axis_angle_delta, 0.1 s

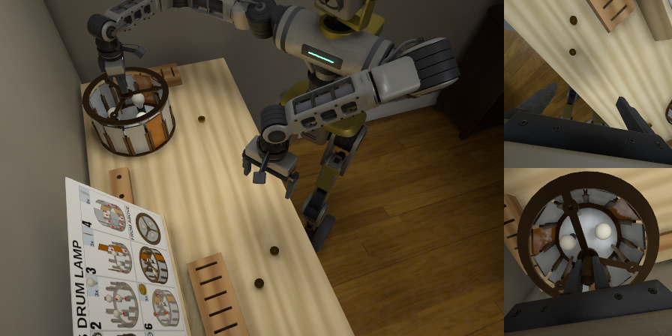R 363 -538 194, -1 1 -100, 67 74 0, 18. L 441 49 247, 0 0 -100, 0 -100 0, 110. Base. Camera 874 255 969, -50 -29 -81, -55 84 4

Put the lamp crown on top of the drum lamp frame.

right position: -0.1 0.1 -0.4; rotation: -0.41 -0.91 -0.03 0.1; gripper: 0.0
left position: 0.0 0.0 0.0
base: 0.0 0.0 0.0
